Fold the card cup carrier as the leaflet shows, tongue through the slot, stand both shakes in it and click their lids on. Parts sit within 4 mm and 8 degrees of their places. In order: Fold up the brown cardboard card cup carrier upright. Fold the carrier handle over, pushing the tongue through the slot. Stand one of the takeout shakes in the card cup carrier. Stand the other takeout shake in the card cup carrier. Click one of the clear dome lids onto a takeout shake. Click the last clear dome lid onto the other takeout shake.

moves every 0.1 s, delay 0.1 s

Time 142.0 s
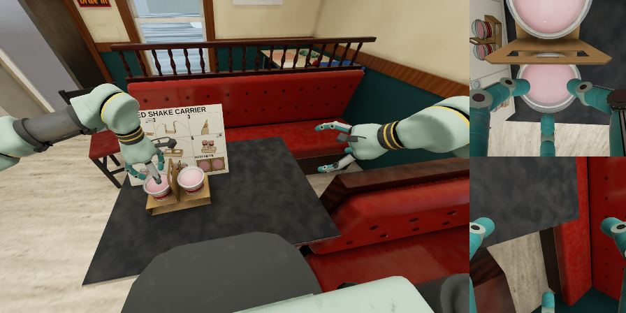C545 R574582341474576559548458577133t500426647i564537647m436537647e640549259 L431599328500600500568500427051t500534647i529484647m472483647e377546284

L499502499
L499505499
L499507499
L499508499
L499508499
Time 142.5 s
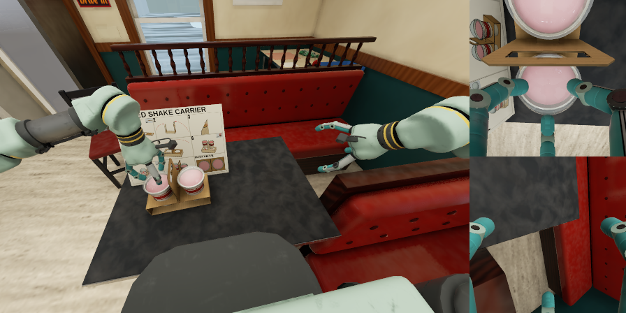C545 R574582341474576559548457577133t500426647i564537647m436537647e640549259 L431600329500600500568500427052t500534647i529483646m471483647e377547284

L499510499
L499511499m501501500
L499512499
L499512499m502502500
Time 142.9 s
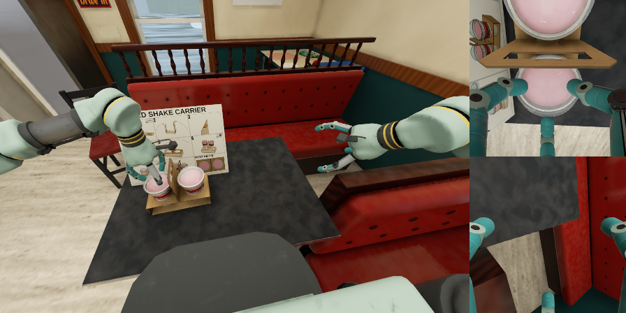C545 R574582341474576559548457576133t500426647i564537647m436537647e640549260 L431601329500600500568500427054t500534646i530482646m469482647e376548285

Lt500499500i499502500m503502499
Lt500495499i493505498m508505498
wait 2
L499504499t500498500i497502500m504502500
L498495499t500501500i500500501m501500500e501501501
L496480498t500502500i501499500m499499500
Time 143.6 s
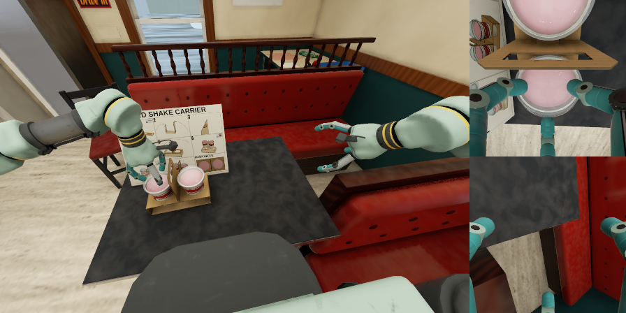C545 R574582342474576559548457577133t500426647i564537647m436537647e640549261 L431602329500600500568500427054t500534646i530482646m469482646e376548285

L493463498t500503500i503498500m497498500
L492447496t500505500i505497499m495497500
L492438495t500513500i512494500m488494500
L494434496t500521500i518490500m482490500
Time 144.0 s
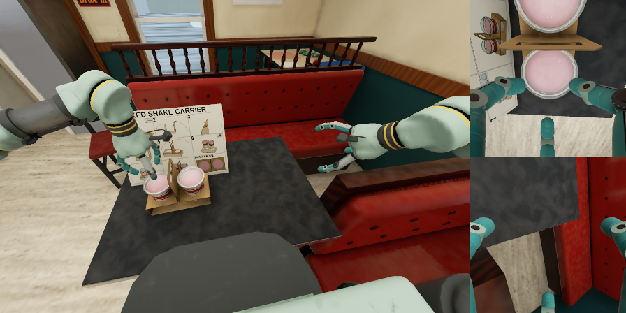C545 R574582341474576559548458577133t500426647i564537647m436537647e640549259 L429590328500600500568500427061t500538646i533480646m466480646e376542283

L496434498t500523501i520489501m481489501
L498443499i515492500m487492500
L499455499
L500472498
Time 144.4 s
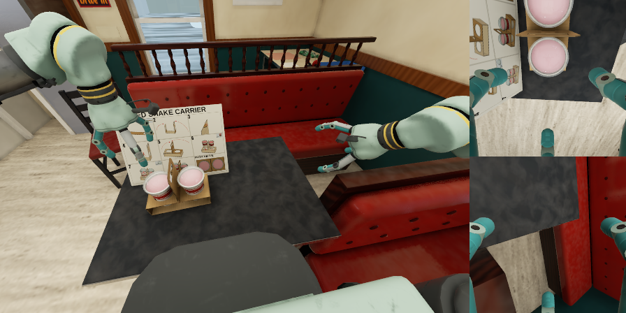C545 R574582341474576559548457577133t500426647i564537647m436537647e640549259 L428570328500600500568500427107t500562647i553469647m447469647e378529281

hold
hold
L499498499
hold
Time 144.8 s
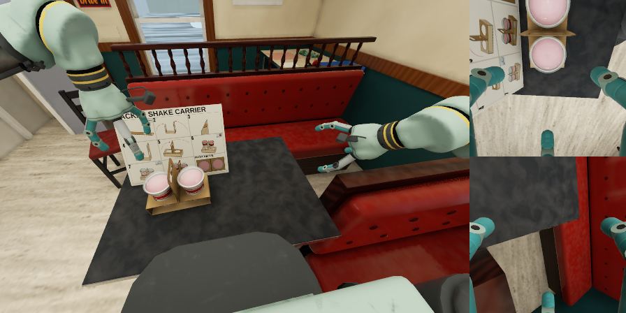C545 R574582341474576559548458577133t500426647i564537647m436537647e640549259 L428565328500600500568500427110t500563647i554469647m446468647e379524280

hold
hold
hold
hold
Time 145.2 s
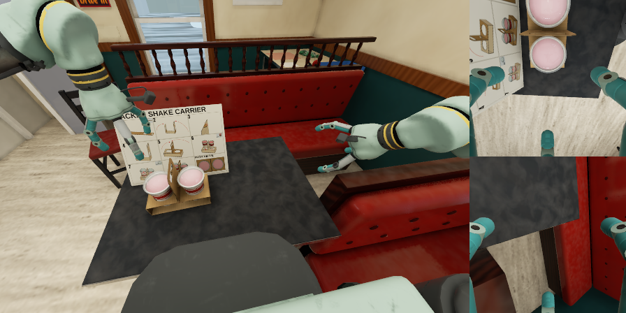C545 R574582341474576559548458577133t500426647i564537647m436537647e640549259 L428565328500600500568500427110t500563647i554469647m446468647e379524280

hold
hold
hold
hold
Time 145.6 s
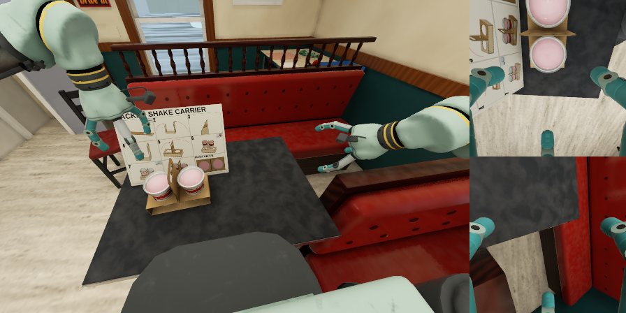C545 R574582341474576559548458577133t500426647i564537647m436537647e640549259 L428565328500600500568500427110t500563647i554469647m446468647e379524280

done
